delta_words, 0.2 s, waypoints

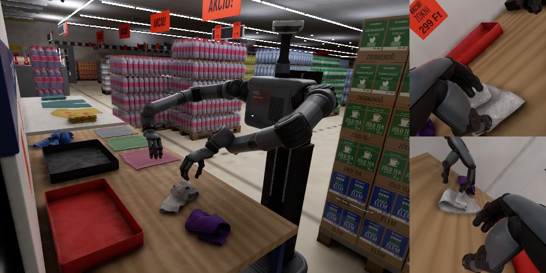R -215 435 1085, 13 94 -32, 36 -34 -87, 50, tips 17 13 123, 27 80 125, 6 80 125, -16 80 121. L -40 460 935, -18 98 -9, 87 20 45, 42, tips 17 -18 123, 26 -76 125, 6 -77 124, -15 -77 121. Base. Camera 537, 1 29 96, 100 -4 0

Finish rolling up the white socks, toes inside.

R right 0 open 1t500500500i500500500r500500500 L right 2 up 8 away 1 tipaway 1 tipright 1 open 2t500502500i500499500m500499500r500498500
